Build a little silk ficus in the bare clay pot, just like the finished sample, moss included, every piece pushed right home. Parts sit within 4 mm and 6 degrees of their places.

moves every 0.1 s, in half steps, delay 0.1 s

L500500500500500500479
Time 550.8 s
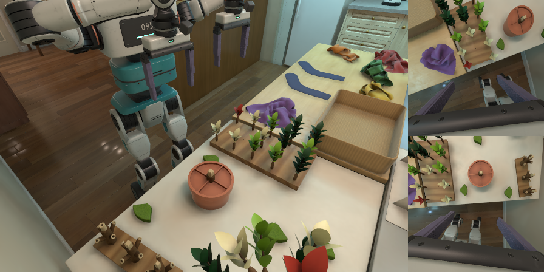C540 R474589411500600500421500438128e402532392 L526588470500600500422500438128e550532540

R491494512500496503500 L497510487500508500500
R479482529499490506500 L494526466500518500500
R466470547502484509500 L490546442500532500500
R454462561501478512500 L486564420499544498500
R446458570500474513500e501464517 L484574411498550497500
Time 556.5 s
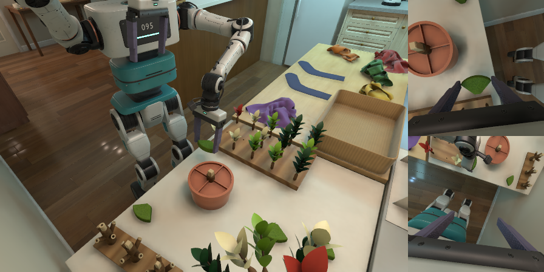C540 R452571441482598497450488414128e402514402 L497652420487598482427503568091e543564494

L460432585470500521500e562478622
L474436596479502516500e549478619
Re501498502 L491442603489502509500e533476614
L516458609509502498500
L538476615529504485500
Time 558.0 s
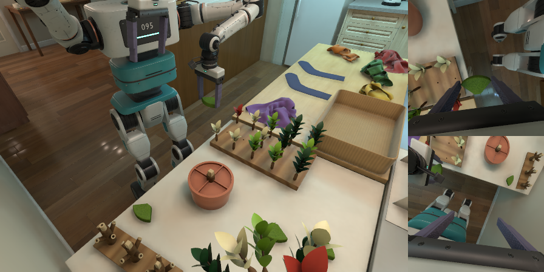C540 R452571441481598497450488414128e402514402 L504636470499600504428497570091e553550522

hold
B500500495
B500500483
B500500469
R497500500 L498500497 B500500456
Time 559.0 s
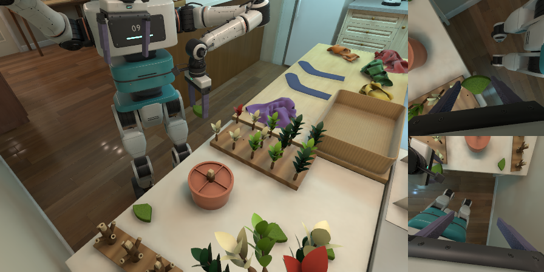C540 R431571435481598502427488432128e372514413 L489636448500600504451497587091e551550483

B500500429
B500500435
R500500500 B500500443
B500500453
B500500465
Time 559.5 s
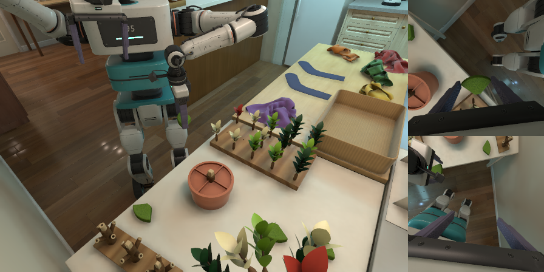C540 R414571435483598507414488451128e351514427 L473636434501600504473497596091e542550454

B500500479
B501500492
R503500500 L503500500 B508500499
B520500501
B533500500
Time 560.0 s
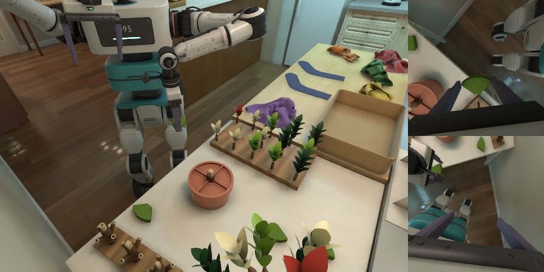C540 R411571433483598507412488455128e349514426 L471636429501600503477497597091e540550446

B545500500
B554500500
B559500500
B562500499
B561500500
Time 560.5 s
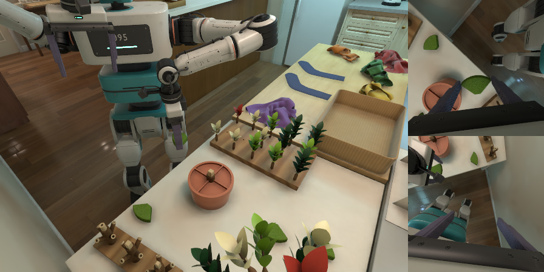C540 R415571403483598507412488455128e352514397 L474636399501600504477497597091e543550417

B558500500
B552500500
L500498503 B543500500
B531500500
B518500500
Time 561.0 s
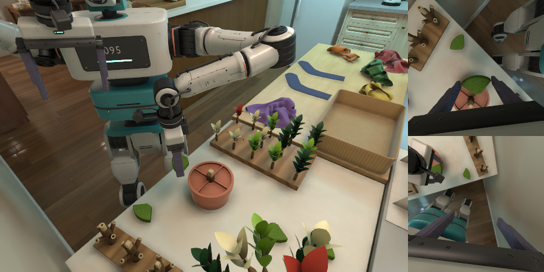C540 R417572376483598508412488455128e354514371 L477637373501600504477496597091e546550391

hold
hold
hold
hold
hold
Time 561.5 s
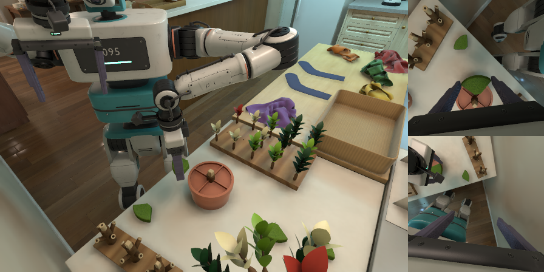C540 R417571376483598507412488455128e354514370 L477636372501600504477497597091e546550389

L518512501498504501500
L538526501498510501500
L548534500497512502500
L551534501496514501500
L541526501497512500500
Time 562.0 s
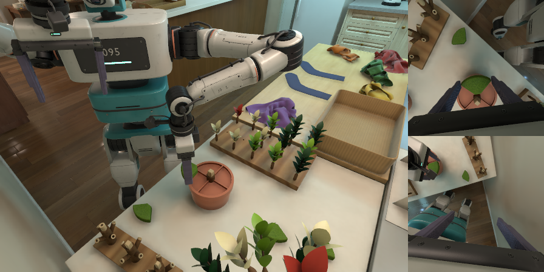C540 R417571375483598507412488455128e354514370 L487643372500600501485499599091e554554398

L528518501497506500500
L516510498
L507504499499502498500
L503502500
hold
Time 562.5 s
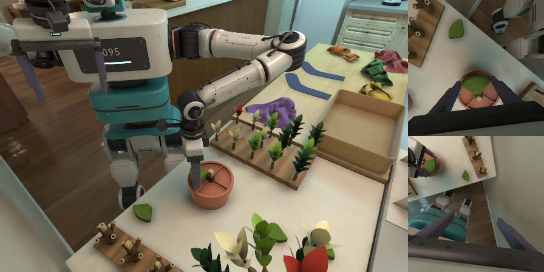C540 R417571375483598507412488455128e354514370 L491646372500600500489500599091e556555401

L500500500
hold
L500500500
L501508502501500502500
L500516503
L500520503
L500522500
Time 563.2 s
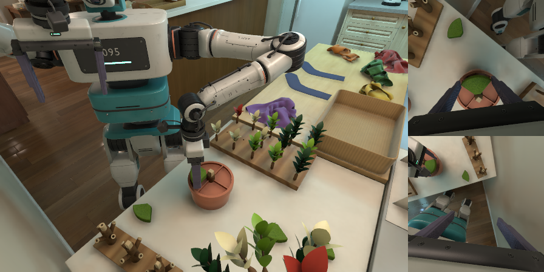C540 R417571375483598507412488455128e355514370 L491648372500600501489499599091e556557401

L500518500
L500514500
L500510500
L500508500
L500506500
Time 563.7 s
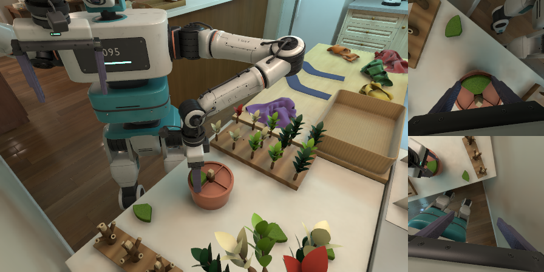C540 R417571375483598507412488455128e354514370 L491652372500600500489500599091e556559400

L500504500
hold
hold
L500502500500500500510
L500502500500500500507
hold
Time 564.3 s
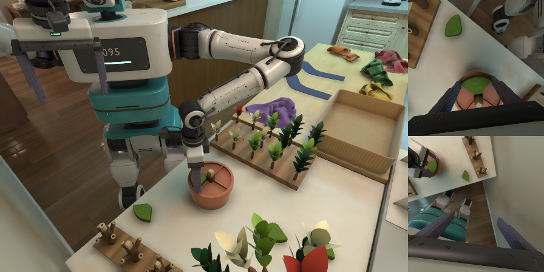C540 R417571375483598507412488455128e354514370 L491652372500600500489500599091e556559400

hold
hold
hold
hold
hold
L500488500e501488502
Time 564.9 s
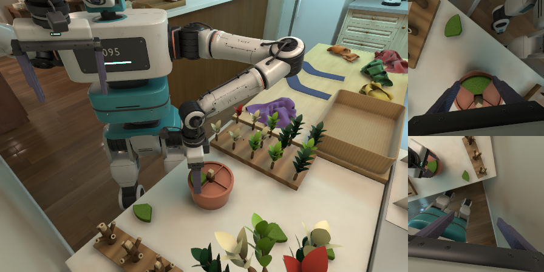C540 R417571375483598507412488455128e354514370 L491653372500600500489500599098e556559400

L498476497e500480500
L481462489501492502500
L460458481501480502500
L434484468502468499500
L414518458502460499509
